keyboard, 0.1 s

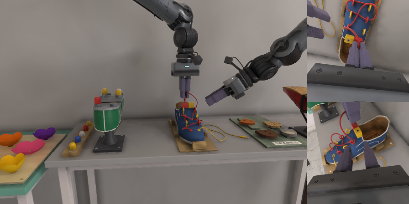R 207 181 738, -79 58 19, 24 0 97, 30. L 116 163 761, 0 100 -2, -99 0 -14, 6. Base. Camera 311, 0 24 97, 100 2 0

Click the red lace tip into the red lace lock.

L> f3 w1 x6
